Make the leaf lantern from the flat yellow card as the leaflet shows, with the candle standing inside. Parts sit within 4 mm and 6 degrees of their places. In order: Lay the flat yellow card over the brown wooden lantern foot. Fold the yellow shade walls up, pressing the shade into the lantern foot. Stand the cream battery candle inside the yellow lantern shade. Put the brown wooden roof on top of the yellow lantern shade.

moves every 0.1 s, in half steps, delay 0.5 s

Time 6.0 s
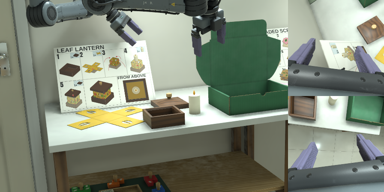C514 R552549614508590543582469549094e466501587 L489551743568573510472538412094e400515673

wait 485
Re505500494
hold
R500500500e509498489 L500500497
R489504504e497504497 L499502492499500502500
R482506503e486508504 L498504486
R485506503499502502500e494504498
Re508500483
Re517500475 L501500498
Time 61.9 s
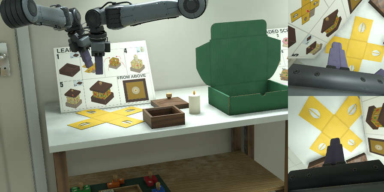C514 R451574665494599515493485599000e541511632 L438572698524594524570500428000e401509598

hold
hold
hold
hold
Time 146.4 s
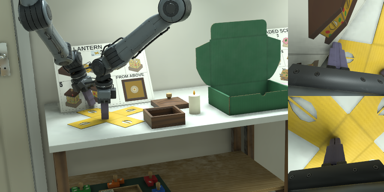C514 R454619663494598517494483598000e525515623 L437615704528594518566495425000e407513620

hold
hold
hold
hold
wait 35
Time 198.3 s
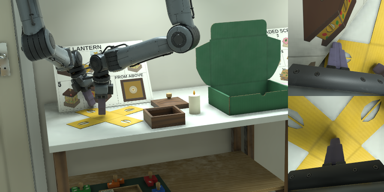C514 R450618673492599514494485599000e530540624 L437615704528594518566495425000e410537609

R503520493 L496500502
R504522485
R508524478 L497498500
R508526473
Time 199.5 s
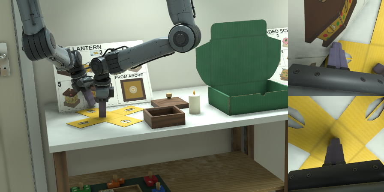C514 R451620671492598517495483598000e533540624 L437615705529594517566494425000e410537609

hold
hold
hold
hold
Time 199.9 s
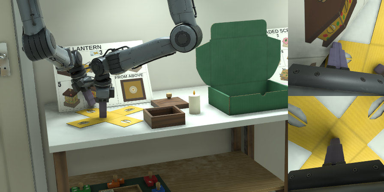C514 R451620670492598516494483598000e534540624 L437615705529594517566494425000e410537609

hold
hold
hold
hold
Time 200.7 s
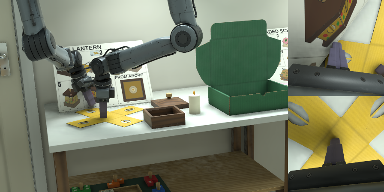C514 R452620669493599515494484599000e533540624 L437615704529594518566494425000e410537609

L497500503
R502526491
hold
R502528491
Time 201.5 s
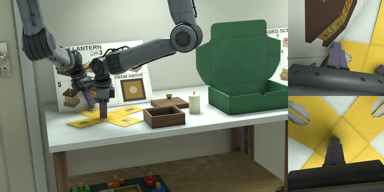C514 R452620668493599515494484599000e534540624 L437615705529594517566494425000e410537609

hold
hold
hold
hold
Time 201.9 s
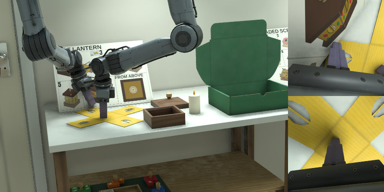C514 R452620668493599515494484599000e534540624 L437615705529594517566494425000e410537609

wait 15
R502526494 L499500502
hold
hold
R503524493 L500500500
hold
hold
hold
hold
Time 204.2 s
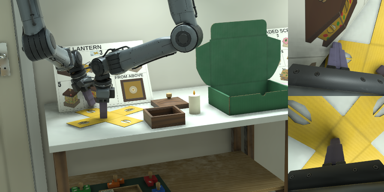C514 R452620668493599515494485599000e534539623 L437615704528594518566494425000e410537609

hold
hold
hold
hold
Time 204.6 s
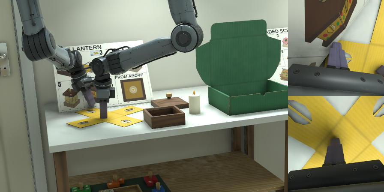C514 R452620667493599515494485599000e534539623 L437615704528594518566494425000e410537609

hold
hold
hold
hold
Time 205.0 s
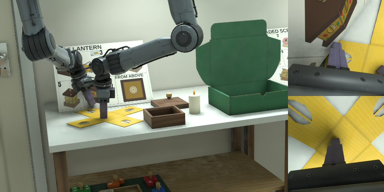C514 R452620667493599515494485599000e534539623 L437615704528594518566494425000e410537609

R501524496
hold
hold
hold
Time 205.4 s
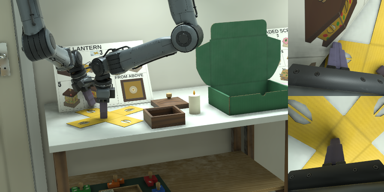C514 R452620667493599515494485599000e534539623 L437615704528594518566494425000e410537609

hold
hold
hold
hold
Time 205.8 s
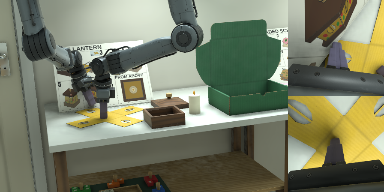C514 R452620667493599515494485599000e534539623 L437615704528594518566494425000e410537609

hold
R501524496
hold
R502522494
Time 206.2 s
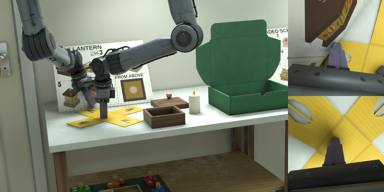C514 R452620667493599515494485599000e534539623 L437615704528594518566494425000e410537609

hold
R502522494
R502520494
hold
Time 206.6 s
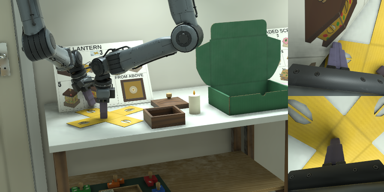C514 R452620667493599515494485599000e534539623 L437615704528594518566494425000e410537609

hold
hold
hold
hold
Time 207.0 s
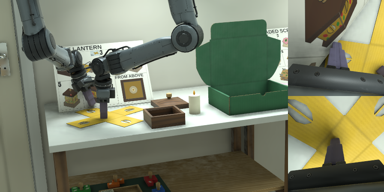C514 R452620667493599515494485599000e534539623 L437615704528594518566494425000e410537609

hold
hold
hold
hold
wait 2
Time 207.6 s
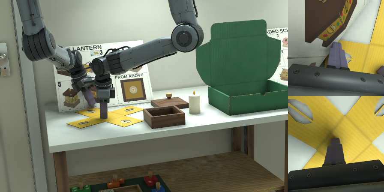C514 R452620667493599515494485599000e534539623 L437615704528594518566494425000e410537609

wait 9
L498500499
R502520494
R502518494 L498502499
hold
R503518493
hold
hold
R503516493
hold
hold
hold
hold
hold
hold
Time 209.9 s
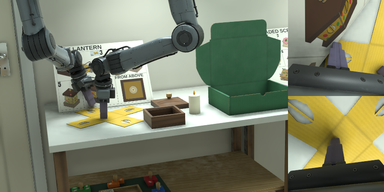C514 R452620666492599515494485599000e535539623 L437615704528594518566494425000e410537608

hold
hold
hold
hold
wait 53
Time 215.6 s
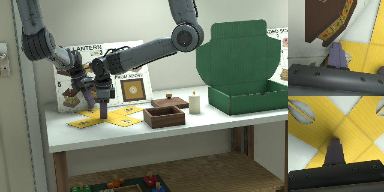C514 R452620666492599515494485599000e535539623 L437615704528594518566494425000e410537608

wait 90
R506512499
R503506500
R499498507502500501500
R493490518506500502500
R488486534510500503500
R483490543513500503500
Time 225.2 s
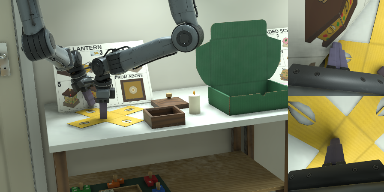C514 R452620666492599515494485599000e535539622 L437615704528594518566494425000e410537608

R482496545513500503500
R483500540512500502500
R490508528509500502500e492500522
R495514516e496500512
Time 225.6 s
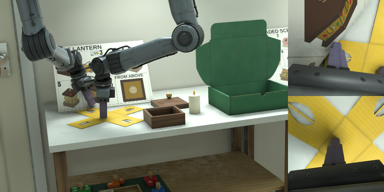C514 R451618668492598517495482598000e535539625 L437615704528594518566495425000e410537608

R499518504
R497518500
R500520500
R500520500
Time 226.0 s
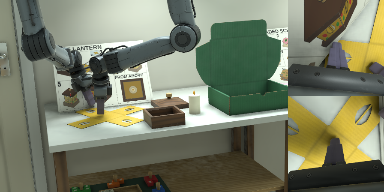C514 R447618677490596526495473596000e532540631 L437615704528594518566495425000e410537608

R501520496 L497500500
R503520493
R504522488 L496500502
R507522482
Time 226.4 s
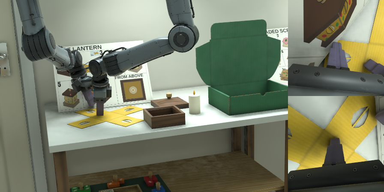C514 R447620679490596527495472596000e531540631 L437615704528594518566495425000e410537609

R508524478
R509526476497500500500
R507526475
R507526475
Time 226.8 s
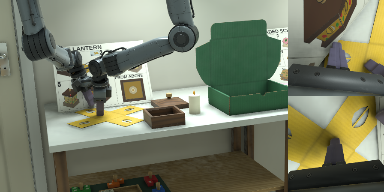C514 R447619678490596528495472596000e532540631 L437615704528594518566494425000e410537609

R508526478
hold
hold
hold
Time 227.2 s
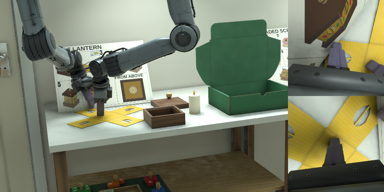C514 R448619677489595529495470595000e533540631 L437615704529594518566494425000e410537609

hold
R503526490
hold
hold
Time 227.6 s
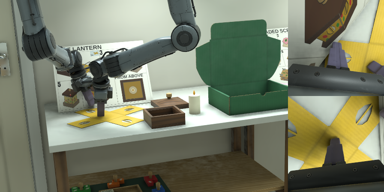C514 R448619675489595529495470595000e534540631 L437615704529594518566494425000e410537609

hold
hold
hold
hold
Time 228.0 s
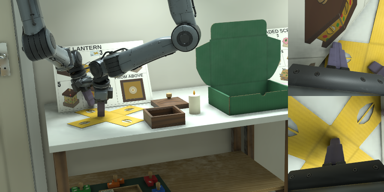C514 R449620675490595529495471595000e534540631 L437615704529594518566494425000e410537609

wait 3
L497500503
R500526497
hold
R501526496 L498500506
hold
R501528496 L497500507
hold
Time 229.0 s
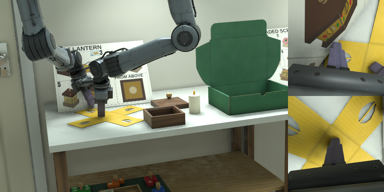C514 R449620674490595528495471596000e534540631 L437615704529594518566494425000e410537609

hold
hold
hold
hold
hold
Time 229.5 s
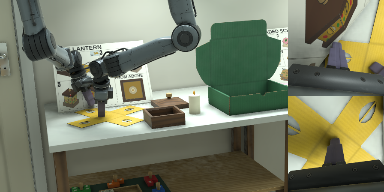C514 R449620674490595528495471596000e534539631 L437615704529594517566494425000e411537609

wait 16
R500526497
hold
R501526496 L497500503
R501524496
hold
hold
hold
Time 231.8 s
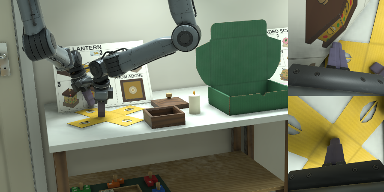C514 R449620673490595528495471596000e534540630 L437615705529594517566494425000e411537609

hold
hold
hold
hold
hold
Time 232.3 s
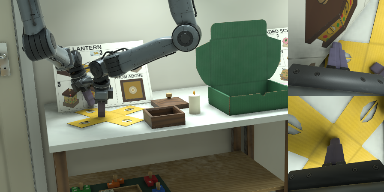C514 R449620673490596528495472596000e534539630 L437615705529594518566494425000e410537609

hold
hold
hold
hold
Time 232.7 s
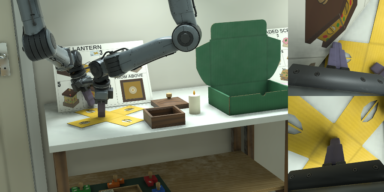C514 R449620673490596528495472596000e534539630 L437615705529594518566494425000e410537609

hold
hold
hold
hold
hold
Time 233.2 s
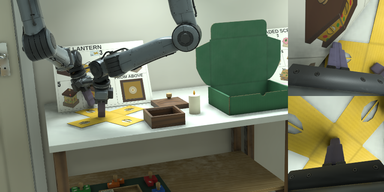C514 R449620673490596528495472596000e534539630 L436615705528594518566494425000e410537609

hold
hold
hold
hold
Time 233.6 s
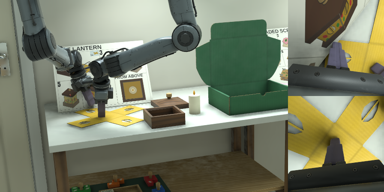C514 R449620673490596527495472596000e534539630 L436615705528594518566494425000e410537609

R500524500
hold
hold
R501526498
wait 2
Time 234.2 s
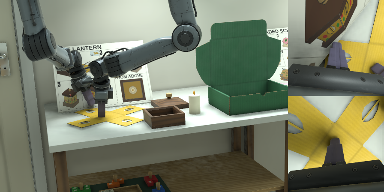C514 R449620673490596527495472596000e534539630 L436615705528594518566494425000e410537609

hold
hold
hold
hold
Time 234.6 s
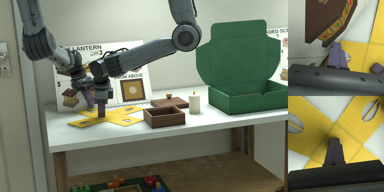C514 R449620672490596528495472596000e534539630 L436615705528594518566494425000e410537609

hold
hold
hold
hold
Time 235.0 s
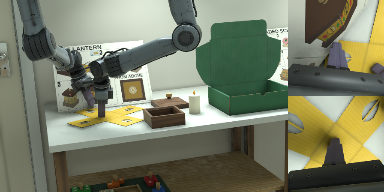C514 R449620672490596528495472596000e534539630 L436615705528594518566494425000e410537609

hold
hold
hold
hold
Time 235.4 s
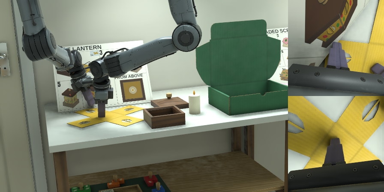C514 R449620672490596528495472596000e534539630 L436615705528594518566494425000e410537609

hold
hold
hold
hold
